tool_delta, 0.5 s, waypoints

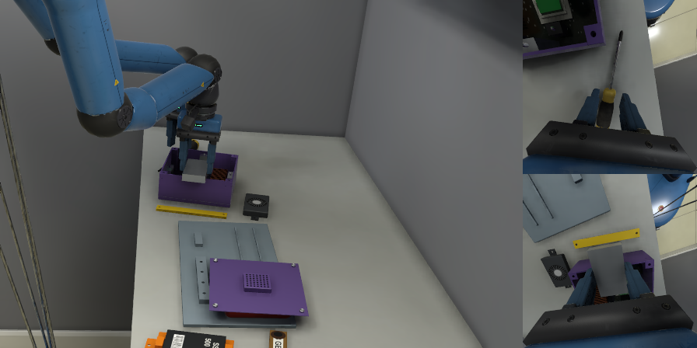R -80 635 1475, 0 100 0, -100 0 4, 51. L -144 686 1732, 0 100 0, -92 0 38, 38. Base. Camera 735, 4 40 92, 99 -11 0

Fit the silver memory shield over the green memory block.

R417522526500499500490 L500500500500501500500 B500500500
